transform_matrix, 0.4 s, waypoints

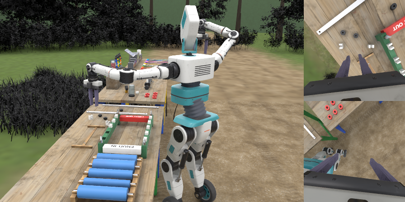R 310 -403 427, 0 0 -100, 0 -100 0, 128. L 352 629 142, 0 0 -100, -93 -37 0, 34. Base. Camera -1280 1467 721, 73 -61 -29, -64 -77 1
right matrix: 1.000 0.001 0.000 0.310 0.001 -1.000 0.000 -0.403 0.000 0.000 -1.000 0.427; gripper: 0.128
left matrix: 0.367 -0.930 -0.004 0.352 -0.930 -0.367 -0.002 0.629 0.000 0.005 -1.000 0.142; gripper: 0.034
base: 0.000 0.000 0.000

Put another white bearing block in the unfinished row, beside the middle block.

right matrix: 1.000 0.001 0.000 0.310 0.001 -1.000 0.001 -0.403 0.000 -0.001 -1.000 0.427
left matrix: 0.262 -0.965 -0.002 0.427 -0.965 -0.262 -0.003 0.618 0.002 0.002 -1.000 0.096
